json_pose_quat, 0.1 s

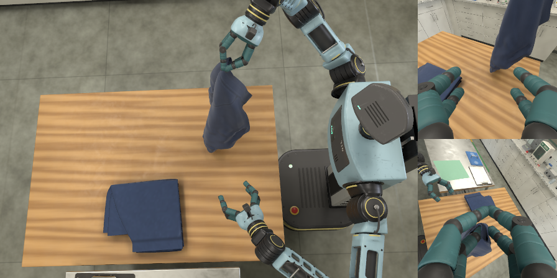R 485 -122 1462, 54 61 -58, 84 -40 36, 0, tips 19 -3 130, 19 5 133, -19 6 133, -19 -9 134. L 469 171 1123, 41 -80 -45, -89 -46 1, 76, tips 19 46 131, 19 -46 131, -19 -46 131, -19 46 131. Base. Camera 499 382 2420, 4 -30 -95, -100 2 -5
{"right": {"position": [0.485, -0.122, 1.462], "rotation": [0.087, -0.708, -0.540, -0.448], "gripper": 0.000, "thumb": [0.019, -0.003, 0.130], "index": [0.019, 0.005, 0.133], "middle": [-0.019, 0.006, 0.133], "ring": [-0.019, -0.009, 0.134]}, "left": {"position": [0.469, 0.171, 1.123], "rotation": [0.276, 0.729, -0.440, 0.447], "gripper": 0.076, "thumb": [0.019, 0.046, 0.131], "index": [0.019, -0.046, 0.131], "middle": [-0.019, -0.046, 0.131], "ring": [-0.019, 0.046, 0.131]}, "base": [0.000, 0.000, 0.000]}

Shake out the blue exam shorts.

{"right": {"position": [0.481, -0.117, 1.489], "rotation": [0.152, -0.722, -0.486, -0.468], "thumb": [0.019, 0.024, 0.111], "index": [0.019, -0.038, 0.095], "middle": [-0.019, -0.038, 0.095], "ring": [-0.019, 0.038, 0.094]}, "left": {"position": [0.472, 0.177, 1.114], "rotation": [0.307, 0.697, -0.442, 0.474], "index": [0.019, -0.047, 0.131], "middle": [-0.019, -0.045, 0.131]}}
